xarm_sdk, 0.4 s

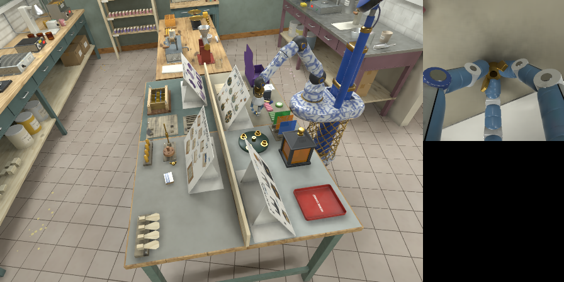R 513 98 15, 0 0 -100, 88 48 0, 11, tips 0 -14 146, 12 8 146, -10 5 146. Base. Camera 961 1433 1095, -6 -72 -70, -99 13 -6
arm.set_servo_cartesian([513.0, 97.9, 15.0, 180.0, 0.2, 118.4])
arm.set_gripper_position(64)
arm.move_thumb(0.0, -14.1, 146.3)
arm.move_index(11.6, 8.3, 146.4)
arm.move_middle(-10.4, 5.3, 145.5)
base.move(0.0, 0.0, 0.0)

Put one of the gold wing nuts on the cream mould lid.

arm.set_servo_cartesian([512.0, 93.4, 22.3, 180.0, 0.2, 118.2])
arm.set_gripper_position(2)
arm.move_thumb(0.0, 1.9, 138.3)
arm.move_index(-6.7, -5.6, 134.3)
arm.move_middle(5.5, -1.9, 135.5)
base.move(0.2, 0.0, 0.0)
